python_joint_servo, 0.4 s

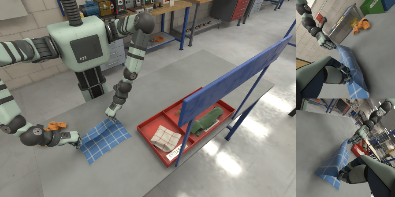R joints 125 31 -3 101 -23 -33 -102, 442 -248 111, -1 0 -100, 7 100 0, 0, tips 14 30 106, 18 42 105, 4 41 107, -11 38 102. L joints 117 4 31 111 -6 5 -70, 404 -37 105, 0 -1 -100, -21 98 -1, 0, tips 12 -38 104, 20 -46 107, 4 -33 103, -10 -38 102. Torso joints 835. Base. Camera 922 -155 770, -58 39 -72, 57 82 -1
right.servo_j([2.174, 0.545, -0.055, 1.755, -0.402, -0.571, -1.782])
right.gripper.move(0.000)
right.move_thumb(0.014, 0.030, 0.106)
right.move_index(0.018, 0.042, 0.105)
right.move_middle(0.004, 0.041, 0.107)
right.move_ring(-0.011, 0.038, 0.102)
left.servo_j([2.036, 0.070, 0.536, 1.939, -0.103, 0.080, -1.217])
left.gripper.move(0.000)
left.move_thumb(0.012, -0.038, 0.104)
left.move_index(0.020, -0.046, 0.107)
left.move_middle(0.004, -0.033, 0.103)
left.move_ring(-0.010, -0.038, 0.102)
torso.move(0.835)
base.move(0.000, 0.000, 0.000)

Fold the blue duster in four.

right.servo_j([2.103, 0.524, -0.008, 1.672, -0.409, -0.588, -1.763])
right.move_thumb(0.017, 0.065, 0.089)
right.move_index(0.016, 0.022, 0.096)
right.move_middle(0.004, 0.029, 0.100)
left.servo_j([2.001, 0.074, 0.516, 1.890, -0.116, 0.060, -1.235])
left.move_thumb(0.017, -0.065, 0.089)
left.move_index(0.015, -0.024, 0.096)
left.move_middle(0.004, -0.030, 0.100)
